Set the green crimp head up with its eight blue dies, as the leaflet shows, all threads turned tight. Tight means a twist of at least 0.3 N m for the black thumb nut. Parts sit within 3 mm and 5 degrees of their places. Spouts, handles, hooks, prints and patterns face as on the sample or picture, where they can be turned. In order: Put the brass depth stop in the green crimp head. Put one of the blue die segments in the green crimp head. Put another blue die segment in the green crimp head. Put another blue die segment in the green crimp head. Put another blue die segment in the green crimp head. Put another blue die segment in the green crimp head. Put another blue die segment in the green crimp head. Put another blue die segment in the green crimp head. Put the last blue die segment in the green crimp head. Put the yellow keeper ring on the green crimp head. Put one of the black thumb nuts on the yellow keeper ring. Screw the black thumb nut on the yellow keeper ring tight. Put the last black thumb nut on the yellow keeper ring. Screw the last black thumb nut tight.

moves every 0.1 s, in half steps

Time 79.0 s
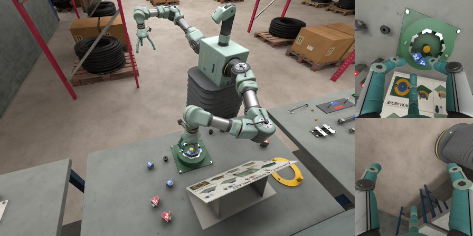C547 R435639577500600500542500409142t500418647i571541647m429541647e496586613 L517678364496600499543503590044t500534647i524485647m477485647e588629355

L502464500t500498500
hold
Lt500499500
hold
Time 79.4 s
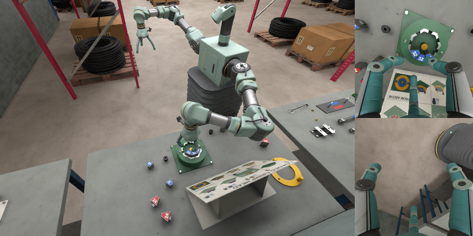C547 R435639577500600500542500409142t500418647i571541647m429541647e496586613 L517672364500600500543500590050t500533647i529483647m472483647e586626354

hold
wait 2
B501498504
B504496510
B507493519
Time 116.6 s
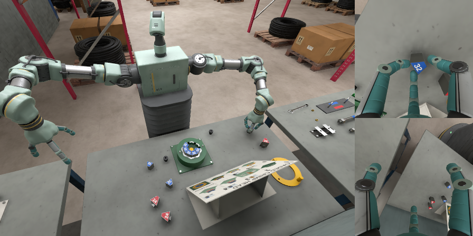C547 R382639337500600500596500530142t500418647i571541647m429541647e354586402 L621703416500600500600500507035t500541646i515491646m485491647e623627484

hold
hold
Lt500490500
Lt500481500
L500498502t500481500
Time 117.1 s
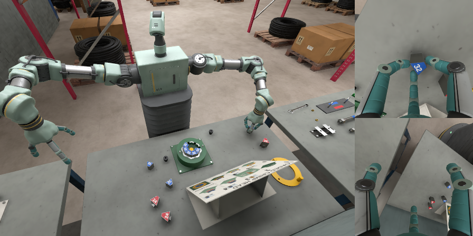C547 R382639337500600500596500530142t500418647i571541647m429541647e354586402 L621704416500600500600500507032t500537647i515491646m485491647e623627484

Lt500483499
Lt500480497m500502500
Lt500478495i499505499m501506499
Lt500475492i499509499m501510498
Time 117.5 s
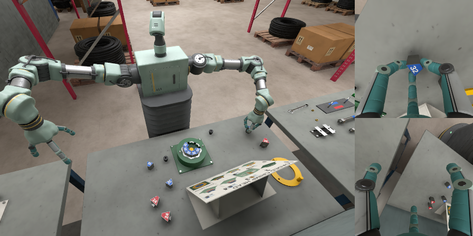C547 R382639337500600500596500530142t500418647i571541647m429541647e354586402 L621703416500600500600500507027t500523649i515486647m485486648e623627484

Lt500475489i499515498m501516497
Lt500476486i498520496m502520495
Lt500480488i496522495m505522494
hold
hold
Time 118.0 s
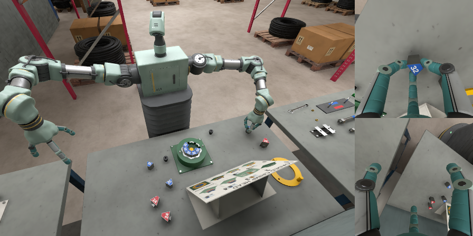C547 R382639337500600500596500530142t500418647i571541647m429541647e354586402 L621703416500600500600500507026t500525648i515489648m485489647e623627484

hold
L500492502
L498482502498502500500
L486468497498506500500
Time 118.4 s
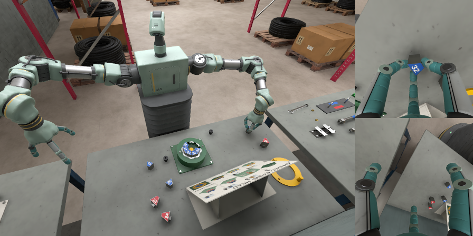C547 R382639337500600500596500530142t500418647i571541647m429541647e354586402 L621703416500600501600500507026t500526648i515490648m485490648e623627484

L469452492498512500500
L437444480500524500500
L404438470500536500500
L371444460500548500500
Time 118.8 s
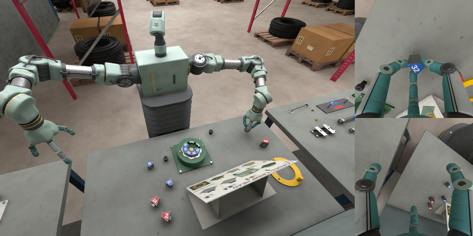C547 R382639337500600500596500530142t500418647i571541647m429541647e354586402 L616698415500600500600500500026t500526649i515490648m485490648e623627483

L350448452500556498500
L336454450500560500500e498514388
L331456449500564500500
L331456449500564500500
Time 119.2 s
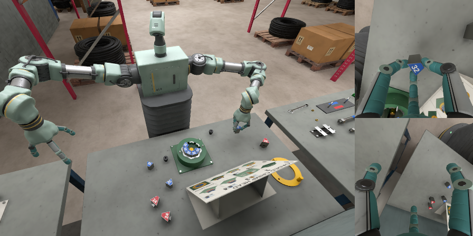C547 R382639337500600500596500530142t500418647i571541647m429541647e354586402 L592690406500600500595500469026t500526649i515490648m485490648e623629469

L330456451500566500500
L331456449500564500500
L328458450502564500500
L329460448502564500500
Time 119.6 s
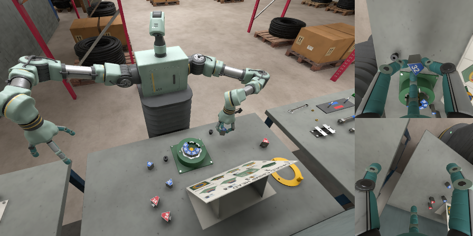C547 R382639337500600500596500530142t500418647i571541647m429541647e354586402 L569685399501600500582500443026t500526649i515490648m485490648e618630444

L329462448502566500500
L329470448500566500500
L331478449500564502500
L342488455500560502500
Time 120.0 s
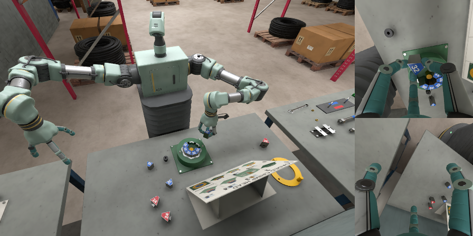C547 R382639337500600500596500530142t500418647i571541647m429541647e354586402 L541680390501600501555500416026t500526649i515490648m485490648e604628417

L357496460500554502500
L388500469500542500500
L421500477500530500500
L454498487
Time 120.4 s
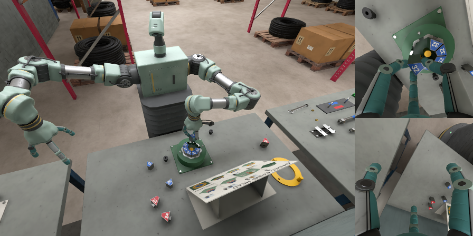C547 R382639337500600500596500530142t500418647i571541647m429541647e354586402 L521680384501600501532501405026t500526649i515490648m485490648e588627402

hold
hold
L498496502498502502500
hold
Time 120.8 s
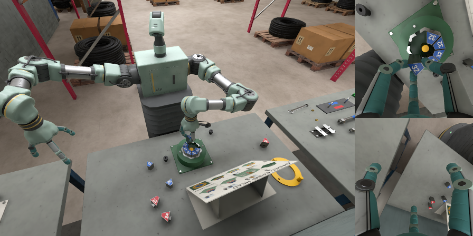C547 R382639337500600500596500530142t500418647i571541647m429541647e354586402 L518680383501600501529501404026t500526649i515490648m485490648e585627400

hold
L501498504
L501500504
L503502507500498498500
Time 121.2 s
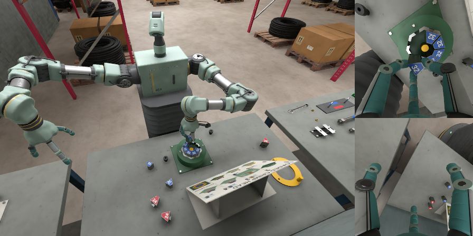C547 R382639337500600500596500530142t500418647i571541647m429541647e354586402 L518680383501600500528500404026t500526649i515490648m485490648e585627400

L501506506502498498500
L501508508503498496500
L501510506
L501512504
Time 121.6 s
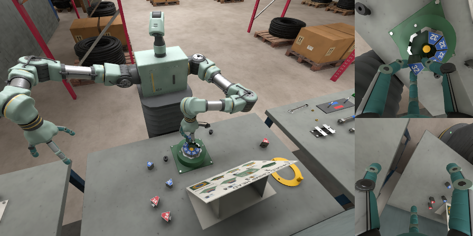C547 R382639337500600500596500530142t500418647i571541647m429541647e354586402 L518681383502600502529501404026t500526649i515490648m485490648e585628400

L502512502
L502512502
L502512502
L502512502
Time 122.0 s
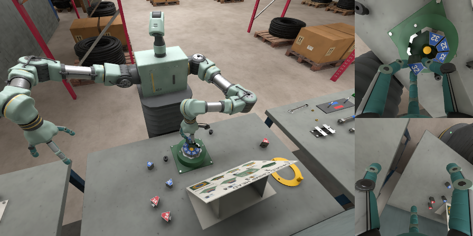C547 R382639337500600500596500530142t500418647i571541647m429541647e354586402 L518684383502600502529501404026t500526649i515490648m485490648e585629400

L502514500
L502514500
L502514500
L502512502
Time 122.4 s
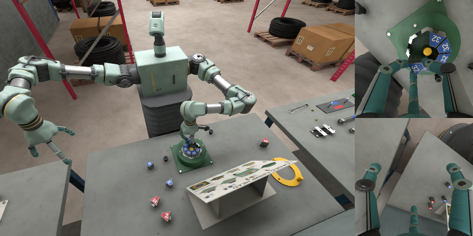C547 R382639337500600500596500530142t500418647i571541647m429541647e354586402 L518687383502600502529501404026t500526649i515490648m485490648e585631400

L502512502
L502512502
L502512502
L502512502
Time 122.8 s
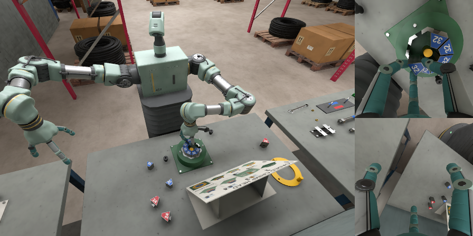C547 R382639337500600500596500530142t500418647i571541647m429541647e354586402 L518689383502600502529501404026t500526649i515490648m485490648e585633400

L501512504
L502514502
L502514502
L502514502
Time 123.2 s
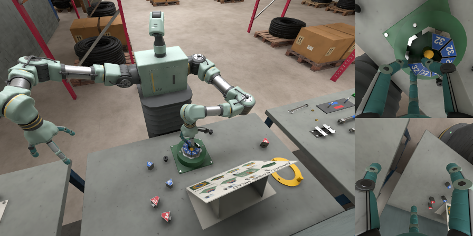C547 R382639337500600500596500530142t500418647i571541647m429541647e354586402 L518692383502600502529501404026t500526649i515490648m485490648e585634401

L502512502
L501512504
L499510504
L499508504
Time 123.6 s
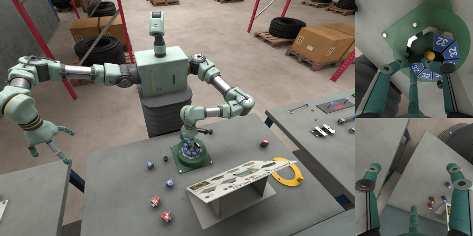C547 R382639337500600500596500530142t500418647i571541647m429541647e354586402 L518694383502600502529501404026t500526648i515490648m485490648e585636401

L500504502
hold
L502496502
hold
hold
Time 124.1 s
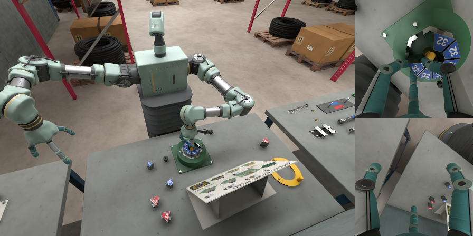C547 R382639337500600500596500530142t500418647i571541647m429541647e354586402 L518694383502600502529501404026t500526648i515490648m485490647e585636401

hold
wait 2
L502498502t500496499i500501499m500501499
L502496502t500499500i500501500m500501500
L502488502t500501500i501500500m499500500
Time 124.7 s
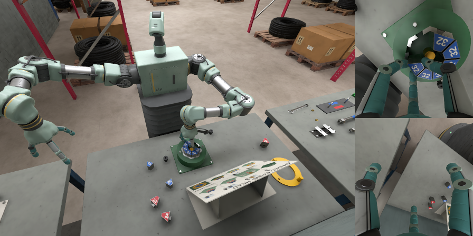C547 R382639337500600500596500530142t500418647i571541647m429541647e354586402 L518694383502600502529501404028t500527649i515489648m485489648e585636401

L502476502t500502500i502500500m498500500
L502456502t500503500i503499500m497499500
L502440502t500504499i506498499m493497499
L500438502t500509498i515493498m486494499
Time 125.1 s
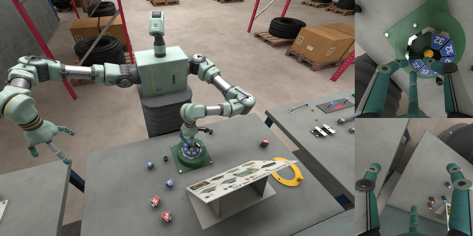C547 R382639337500600500596500530142t500418647i571541647m429541647e354586402 L518691383502600502529501404032t500530649i517488648m483488648e585633400

L499448504t500505498i512495499m489495499
L499466504t500501498i508496499
Li502499500m498499500
L502490502t500497500
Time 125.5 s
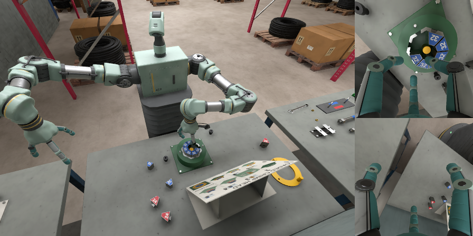C547 R382639337500600500596500530142t500418647i571541647m429541647e354586402 L518683383502600502529501404052t500535646i529483647m471483647e585629400

Lm500501500
hold
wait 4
L504498503
hold
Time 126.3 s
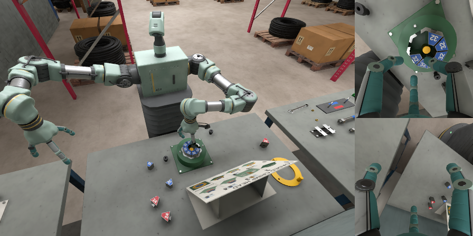C547 R382639337500600500596500530142t500418647i571541647m429541647e354586402 L518683383502600502529501404051t500533647i529483647m471483647e585628400

hold
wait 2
Lt500508500i489507501m511506501
hold
Lt500507500i488507500m512507500
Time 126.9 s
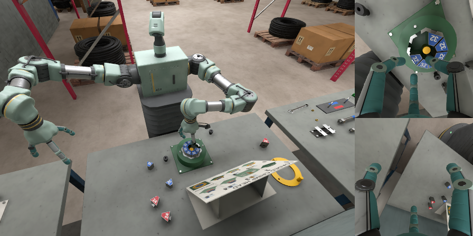C547 R382639337500600500596500530142t500418647i571541647m429541647e354586402 L519683383502600502529501404045t500538647i523487648m477487648e585628400

Li492505499
hold
Li498501499m502501499
hold
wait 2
